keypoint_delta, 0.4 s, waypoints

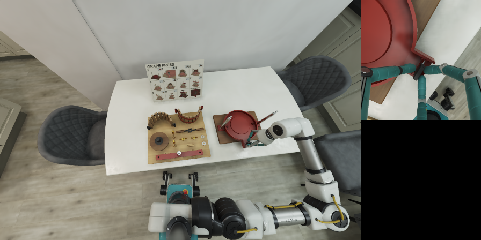R 454 796 169, -1 100 -1, 12 -1 -99, 14, tips 0 -17 198, 9 7 198, -9 7 198. Base. Camera 1649, -1 92 39, 100 1 0

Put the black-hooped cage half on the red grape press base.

R500500500497500525503500474t500491501i514505502m486506502 B500500500
